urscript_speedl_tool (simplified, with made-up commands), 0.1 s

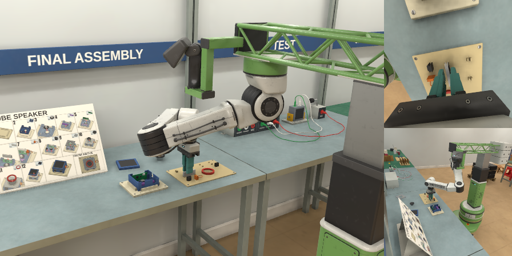R 1 696 1551, 0 100 1, -56 -1 83, 16. Base. Camera 732, 1 31 95, 100 -3 0

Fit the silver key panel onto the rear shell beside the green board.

speedl(in_tool([0.000, 0.000, 0.000, 0.00, 0.00, 0.00]), a=5)
rq_move(255)
set_base([0.000, 0.000, 0.00])
